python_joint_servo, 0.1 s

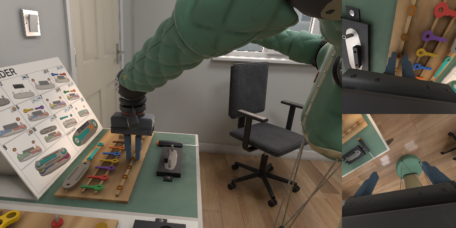R joints 105 22 -79 118 -71 97 -81, 537 84 1114, 0 0 -100, 0 -100 0, 110. L joints -49 118 33 116 98 -65 -32, 662 434 848, 0 0 -100, 96 27 0, 15. Torso joints 565. Base. Camera 359 993 1190, 31 -89 -32, -94 -34 4
right.servo_j([1.826, 0.388, -1.386, 2.066, -1.234, 1.699, -1.419])
right.gripper.move(0.110)
left.servo_j([-0.849, 2.056, 0.567, 2.027, 1.713, -1.132, -0.554])
left.gripper.move(0.015)
torso.move(0.565)
base.move(0.000, 0.000, 0.000)

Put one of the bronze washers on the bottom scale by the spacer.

left.servo_j([-0.819, 2.044, 0.566, 2.041, 1.721, -1.155, -0.554])
left.gripper.move(0.000)
